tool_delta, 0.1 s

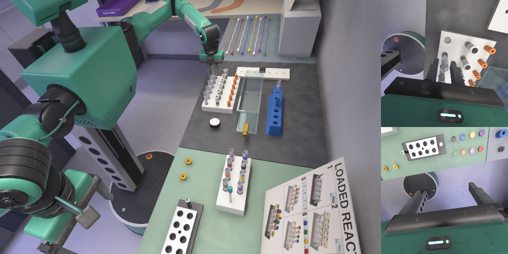R -268 427 149, 0 100 0, -28 0 -96, 110. L 20 657 953, 0 100 0, 96 0 -29, 27. Base. Camera 748, -11 74 67, 99 15 0

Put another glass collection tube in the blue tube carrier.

R500500500500500500500 L500500500499500500484 B500500500
